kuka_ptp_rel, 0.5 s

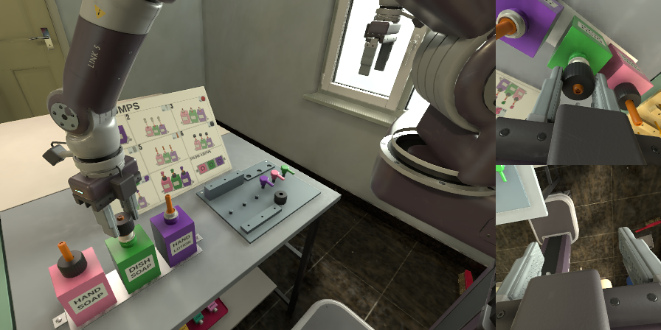R joints 17 4 17 119 0 40 -16, 348 -274 362, 0 -1 -100, 0 -100 1, 94. L joints 37 48 29 68 0 35 167, 432 470 158, 0 0 -100, -40 92 0, 38. Torso joints 860. Base. Camera 35 536 519, 59 -59 -55, -68 -73 5

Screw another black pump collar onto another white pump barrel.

R: PTP_REL {A1 -0.12, A2 0.07, A3 -0.01, A4 -0.08, A5 -0.04, A6 0.04, A7 0.15}
L: PTP_REL {A1 0.10, A2 4.34, A3 0.23, A4 -2.50, A5 -0.16, A6 -1.81, A7 -16.96}
L: GRIP(32.8)
